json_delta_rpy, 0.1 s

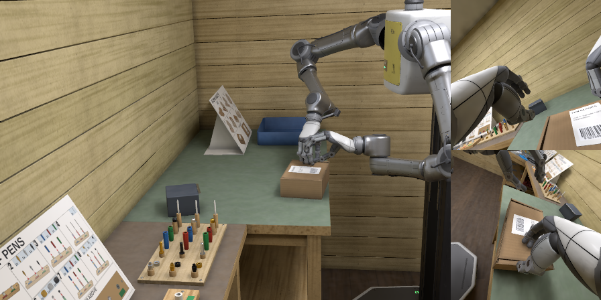R 390 -69 88, -12 1 -99, 57 82 -6, 42, tips 14 21 134, 25 81 135, 7 76 134, -12 80 131. L 421 114 165, 80 -10 -59, -60 -5 -80, 38, tips 14 -24 134, 25 -78 135, 6 -78 135, -11 -78 131. Base. Camera 648 1961 720, 4 -96 -27, -100 -3 -5

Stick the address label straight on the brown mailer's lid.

{"right": {"position": {"x": 8.3, "y": -0.9, "z": 0.1}, "grip": 0.44}}
